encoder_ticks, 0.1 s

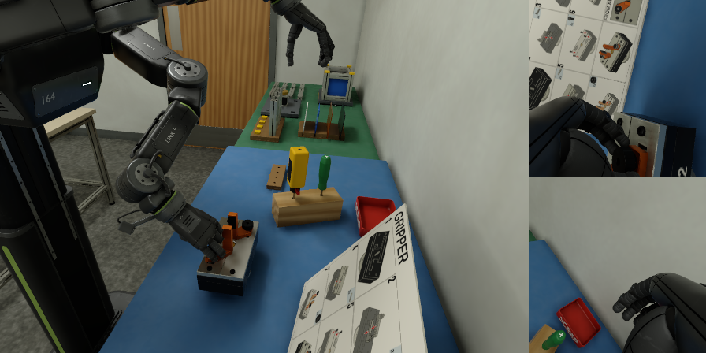R joints 106 -10 -90 49 77 -71 45, 624 139 441, 2 -1 -100, 96 29 1, 58, tips 12 4 105, 18 74 106, 3 75 106, -11 75 102, -23 77 91. L joints 70 -13 -110 76 29 -80 68, 471 -148 108, 22 39 -89, -87 49 0, 24, tips 13 -20 105, 20 -57 105, 5 -58 105, -8 -34 55, -18 -32 50. Torso joints 875. Base. Camera 646 -591 570, -13 85 -51, 99 16 3
3254,1937,1029,2600,2924,1238,2556,58,12,4,105,18,74,106,3,75,106,-11,75,102,-23,77,91,2848,1902,792,2908,2378,1133,2821,24,13,-20,105,20,-57,105,5,-58,105,-8,-34,55,-18,-32,50,875,0,0,2048

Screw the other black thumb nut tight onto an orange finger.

3253,1936,1028,2598,2923,1239,2556,59,12,4,105,18,75,106,3,75,106,-11,75,102,-23,76,91,2837,2035,821,3039,2293,1337,2585,6,14,-34,101,19,-53,104,5,-51,103,-8,-33,54,-17,-33,48,876,0,0,2048
